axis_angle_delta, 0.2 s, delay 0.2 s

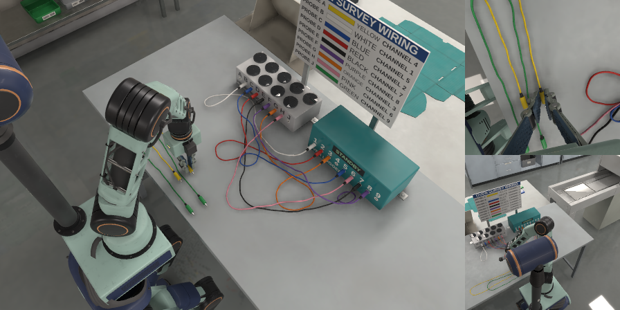R 299 112 20, 0 1 -100, 100 -4 0, 11. Base. Camera -9 -526 1134, 33 43 -84, 78 -63 -2

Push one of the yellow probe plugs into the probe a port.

position: 0.1 -0.1 1.2; rotation: -0.73 -0.68 0.00 0.5; gripper: 0.0
base: 0.0 0.0 0.0
